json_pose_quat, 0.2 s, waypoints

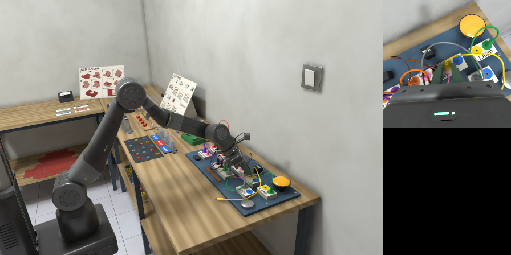R 726 -236 854, 50 -27 -82, -48 -88 0, 20. Base. Camera 52 -1012 1483, 44 81 -38, 87 -49 -6
{"arm": {"position": [0.726, -0.236, 0.854], "rotation": [0.074, 0.926, -0.234, 0.288], "gripper": 0.020}, "base": [0.000, 0.000, 0.000]}

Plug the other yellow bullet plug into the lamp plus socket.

{"arm": {"position": [0.710, -0.227, 0.880], "rotation": [0.071, 0.928, -0.235, 0.279]}}
